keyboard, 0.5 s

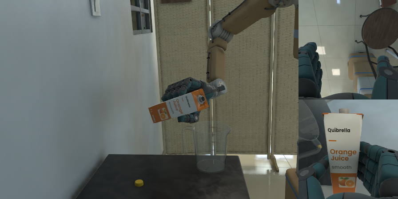R 85 272 1009, -69 1 -73, -26 -93 24, 62, tips 0 -55 180, 43 33 183, 14 33 183, -14 33 183, -43 33 183. L 879 284 428, 0 100 0, -98 0 19, 156, tips 0 97 180, 43 -93 183, 14 -93 183, -14 -93 183, -43 -93 183. Camera 476, -2 24 97, 100 7 0

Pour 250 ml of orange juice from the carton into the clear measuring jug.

R> d1 r2 s1 i6 j6 x15
